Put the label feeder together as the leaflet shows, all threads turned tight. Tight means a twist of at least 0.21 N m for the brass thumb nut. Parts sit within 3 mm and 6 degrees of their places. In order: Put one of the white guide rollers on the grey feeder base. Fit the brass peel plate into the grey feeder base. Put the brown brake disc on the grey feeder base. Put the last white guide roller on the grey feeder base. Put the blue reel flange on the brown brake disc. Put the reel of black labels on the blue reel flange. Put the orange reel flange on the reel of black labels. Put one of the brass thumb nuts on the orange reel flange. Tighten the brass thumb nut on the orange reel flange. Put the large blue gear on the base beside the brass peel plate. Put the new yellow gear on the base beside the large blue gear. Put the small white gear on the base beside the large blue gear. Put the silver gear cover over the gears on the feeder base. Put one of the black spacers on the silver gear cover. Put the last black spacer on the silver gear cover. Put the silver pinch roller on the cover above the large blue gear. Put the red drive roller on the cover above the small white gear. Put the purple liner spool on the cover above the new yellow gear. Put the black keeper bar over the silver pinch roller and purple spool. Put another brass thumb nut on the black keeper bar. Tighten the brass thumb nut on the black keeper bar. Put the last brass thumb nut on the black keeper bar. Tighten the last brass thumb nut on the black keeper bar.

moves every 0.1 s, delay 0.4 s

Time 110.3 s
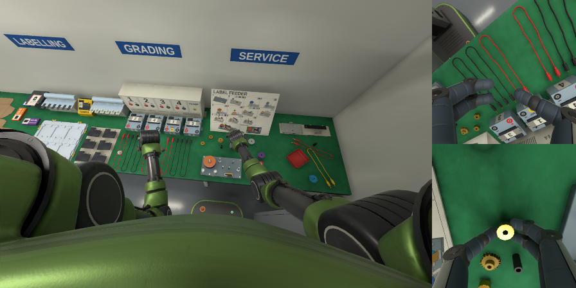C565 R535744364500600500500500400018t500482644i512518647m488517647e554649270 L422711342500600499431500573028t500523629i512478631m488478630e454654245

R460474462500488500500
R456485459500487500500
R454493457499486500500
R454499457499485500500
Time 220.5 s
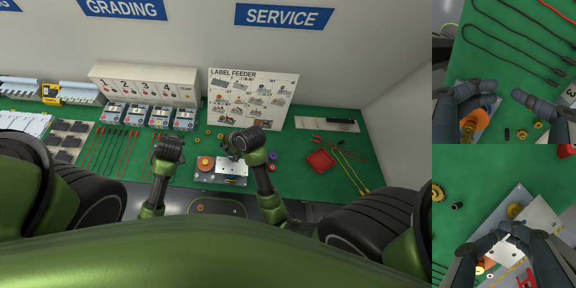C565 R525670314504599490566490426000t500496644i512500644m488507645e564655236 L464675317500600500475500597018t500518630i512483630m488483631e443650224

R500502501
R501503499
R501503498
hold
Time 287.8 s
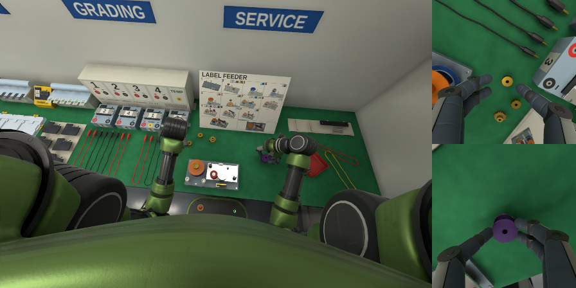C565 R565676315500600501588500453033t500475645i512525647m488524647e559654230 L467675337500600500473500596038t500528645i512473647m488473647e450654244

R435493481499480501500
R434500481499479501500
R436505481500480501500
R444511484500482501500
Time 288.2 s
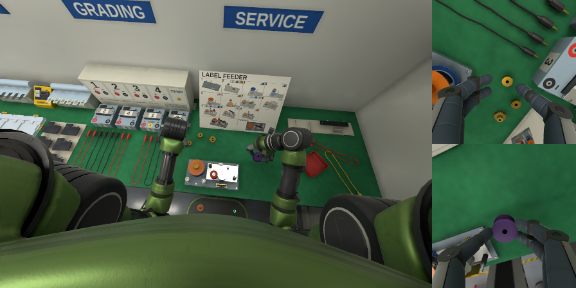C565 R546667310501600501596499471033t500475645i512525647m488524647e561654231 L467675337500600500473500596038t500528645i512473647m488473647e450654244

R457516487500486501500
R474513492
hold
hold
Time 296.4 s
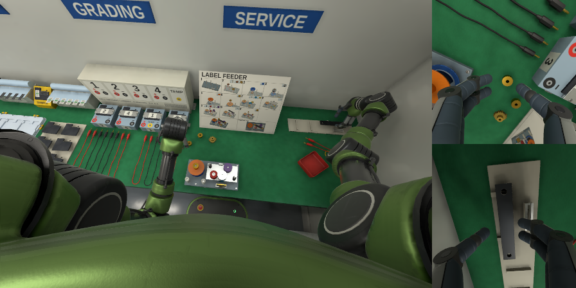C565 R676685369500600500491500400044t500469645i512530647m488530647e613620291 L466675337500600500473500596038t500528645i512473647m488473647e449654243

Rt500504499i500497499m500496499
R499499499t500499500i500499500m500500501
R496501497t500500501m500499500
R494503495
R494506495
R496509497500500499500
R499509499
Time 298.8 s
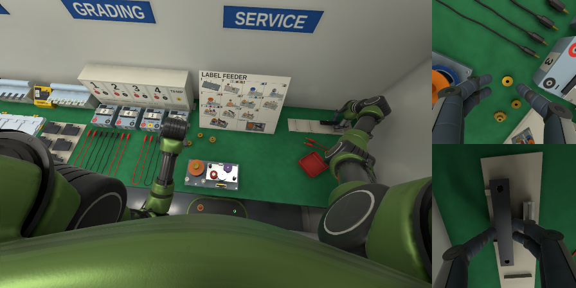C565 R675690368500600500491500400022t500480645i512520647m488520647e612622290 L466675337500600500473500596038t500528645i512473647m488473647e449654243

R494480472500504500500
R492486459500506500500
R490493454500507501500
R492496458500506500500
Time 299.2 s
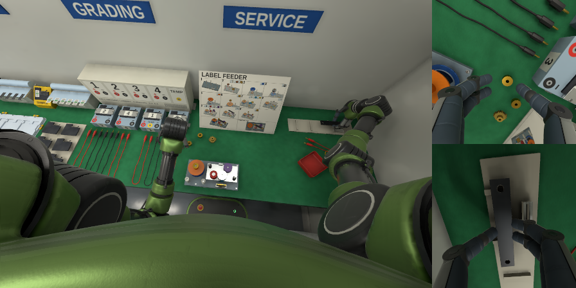C565 R674687367500600500490500401021t500481645i512520646m488519646e611624288 L466675336500600500473500596038t500528645i512473647m488473647e449654243

R495498472500504500500
R497499486
hold
hold
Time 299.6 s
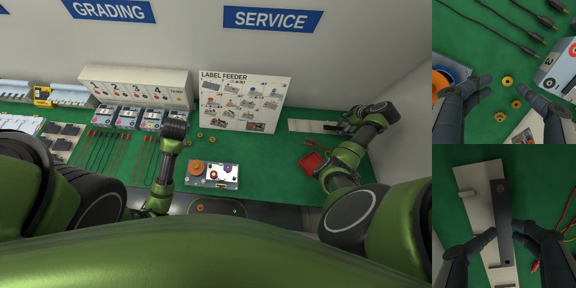C565 R672683353500600500483500402021t500481645i512520646m488519646e604635278 L466675337500600500473500596038t500528645i512473647m488473647e449654243

hold
hold
R499496499 L499497499
R499491499e501492501 L499492499e500493501
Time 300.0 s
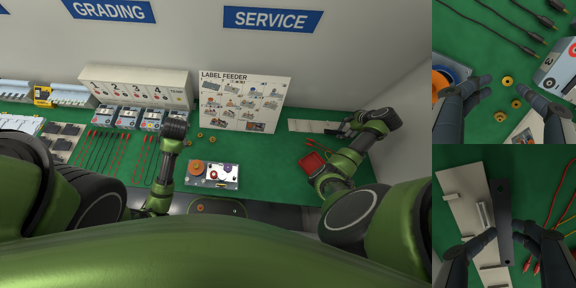C565 R671683349500600500481500402021t500481645i512520646m488519646e603637276 L466675337500600500473500596038t500528645i512473647m488473647e449654243

R499485500e501485501 L499486499e500486501
R499479500e501478501 L499480499e500479500
R498474499e501475501 L499476499e500476501
R498469499e501473501 L499470499e501475503
R499467499e501473501 L499468499e501474504
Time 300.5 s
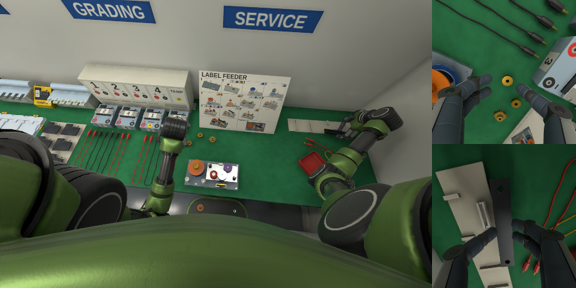C565 R671683349500600500481500402021t500481645i512520646m488519646e603637276 L466675337500600500473500596038t500528645i512473647m488473647e449654244

R499469499e501473501 L499470499e501475503
R499471499e501473501 L499473499e500475502
R499473499e501474501 L499475499e500474501
R499473499e501473501 L499474499e500474501
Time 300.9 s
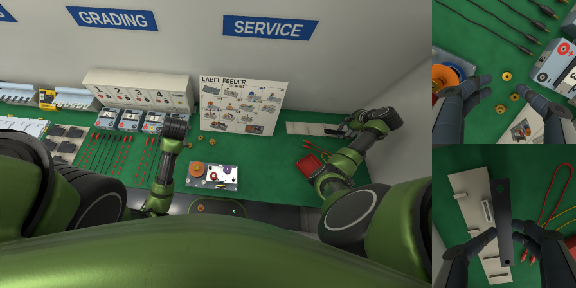C565 R671682350500600500481500402021t500481645i512520646m488519646e603636276 L466674337500600500473500596038t500528645i512473647m488473647e449653244

R499472499e501473501 L499473499e500474501
R499473499e501473501 L499474499e500474501
R499472499e501473501 L499474499e500474501
R499474499e501473501 L499476499e500474500
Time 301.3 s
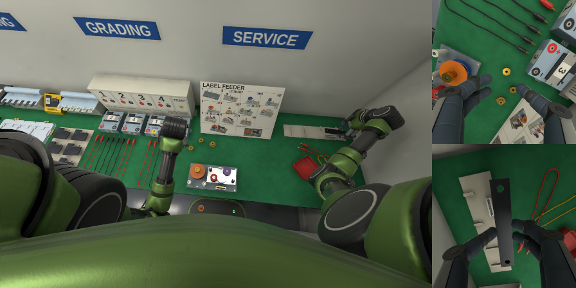C565 R671682349500600500481500402021t500481645i512520646m488519646e603636276 L466673337500600500473500596038t500528645i512473647m488473647e449653244

R499473499e501473501 L498475499e500474501
R499473499e501473501 L498474499e500474501
R499472499e501473501 L499473499e500474501
R499472499e501473501 L499474499e500474501
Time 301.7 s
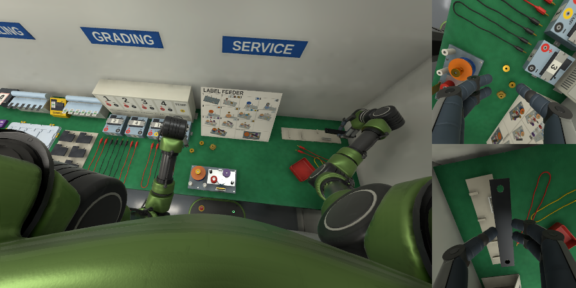C565 R671682349500600500481500402021t500481645i512520646m488519646e603636276 L466673337500600500473500596038t500528645i512473647m488473647e449653244

R499472499e501473501 L499474499e500474501
R499472499e501473501 L499474499e500474501
R498472499e501473501 L499473499e500474502
R498473499e500473501 L499474499e500474501
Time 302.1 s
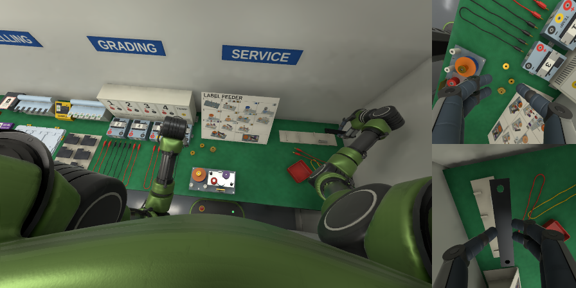C565 R671682349500600500481500402021t500481645i512520646m488519646e603636276 L466674337500600500473500596038t500528645i512473647m488473647e449653244

R498474499e500473501 L499474499e500474501
R499476499e501473501 L498477499e500474500
R499480499e500475501 L498481499e500475498
R499485499e500481501 L499487499e500482499
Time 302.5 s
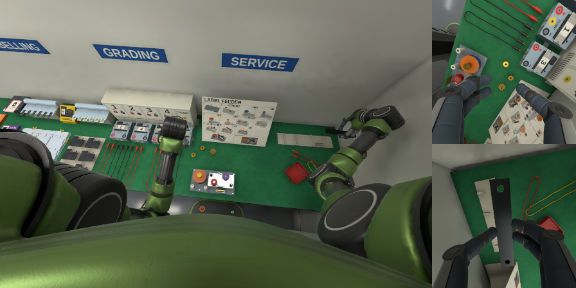C565 R671682349500600500481500402021t500481645i512520646m488519646e603637276 L466674337500600500473500596038t500528645i512473647m488473647e449654244

L499493499
L499497499
hold
hold
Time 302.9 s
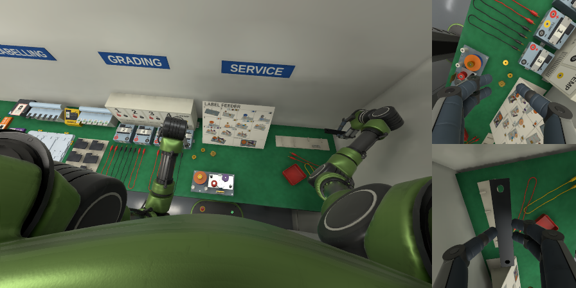C565 R671683350500600500481500402021t500481645i512520646m488519646e603637276 L466675337500600500473500596038t500528645i512473647m488473647e449654243

hold
B499502500
B496509500
B492520500
B488531500
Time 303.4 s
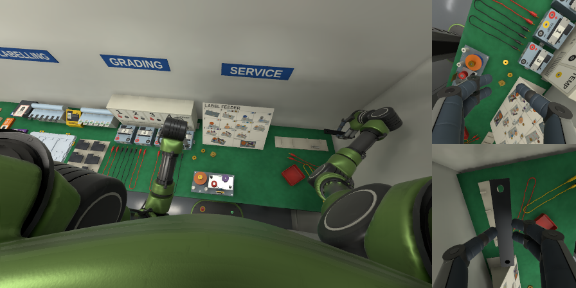C565 R671684349500600500481500402021t500481645i512520646m488519646e603637276 L466675337500600500473500596038t500528645i512473647m488473647e449654243

B484540499
B481548499
B478554499
B476559500
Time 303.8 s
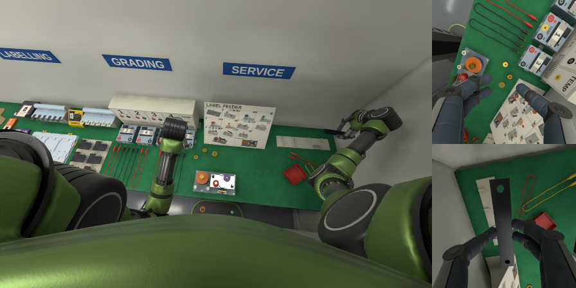C565 R669684349500600500481500402021t500481645i512520646m488519646e602637275 L464675336499600500473500596038t500528645i512473647m488473647e448654243

B475562500
Rt500510496i500489496m500489496 B475564499
B475563499
B476561499
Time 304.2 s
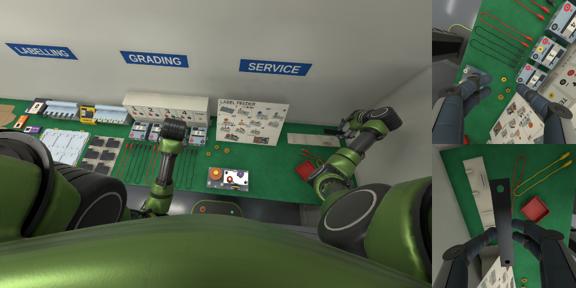C565 R671683349500600500481500402021t500481645i512520646m488519646e606637276 L466675336500600500473500596038t500528645i512473647m488473647e453654244

B477557500
B479552499
B482545500
B486536500
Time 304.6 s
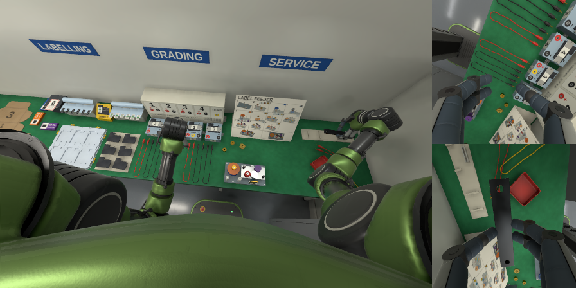C565 R672683350500600500481500402021t500481645i512519646m488519646e603637276 L466675337500600500473500596038t500528645i512473647m488473647e450654243

B489527500
B493516499
B498508500
B502508500
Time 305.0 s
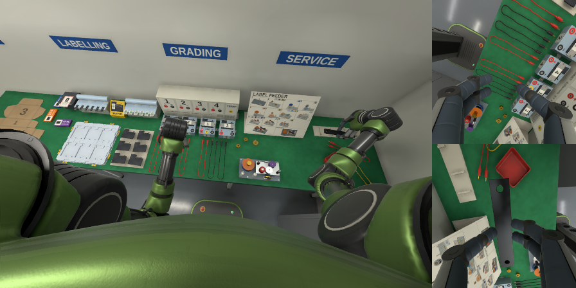C565 R672683350501600500481500402021t500481645i512519646m488519646e605637276 L467675337500600500473500596038t500528645i512473647m488473647e451654244

B506518500
B510532499
B513544499
B515554500
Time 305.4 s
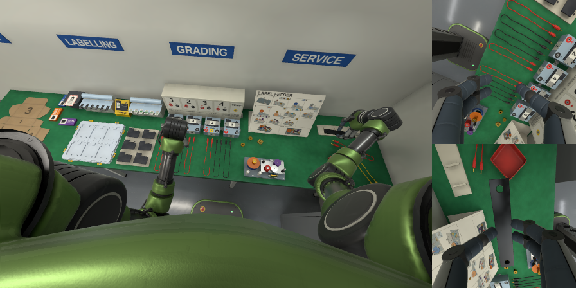C565 R671684350500600500481500402021t500481645i512519646m488519646e603637276 L466675337500600500473500596038t500528645i512473647m488473647e449654244

B517560500
B519563500
B519561499
B517557499
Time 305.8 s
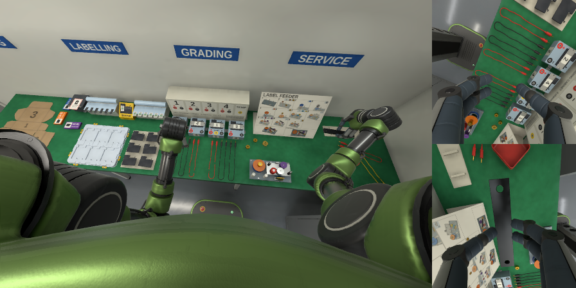C565 R669684350500600500481500402021t500481645i512519646m488519646e600637276 L464675337500600500473500596038t500528645i512473647m488473647e447654244

B515551499
B513543500
B510532500
B505519500
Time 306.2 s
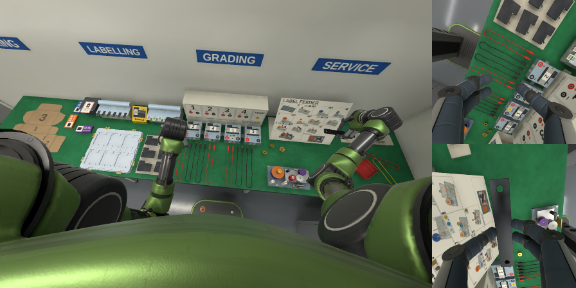C565 R672683349500600500481500402021t500481645i512519646m488519646e607637274 L467675336500600500474500596038t500528645i512473647m488473647e453654241

hold
R505501497500500501500
R505501497
hold
